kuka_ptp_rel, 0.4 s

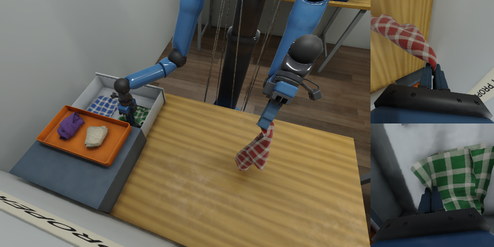R joints 32 14 83 7 -87 -124, 501 -452 53, 21 1 -98, -98 -3 -21, 6. L joints -3 21 136 9 -110 -84, 561 159 419, 72 -18 -67, 68 1 73, 10. Torso joints 748. Base. Camera 909 60 885, -49 -22 -84, -35 94 -4

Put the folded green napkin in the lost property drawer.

R: PTP_REL {A1 1.00, A2 -1.85, A3 0.93, A4 2.17, A5 3.67, A6 -1.23}
R: GRIP(42.5)
L: GRIP(7.7)
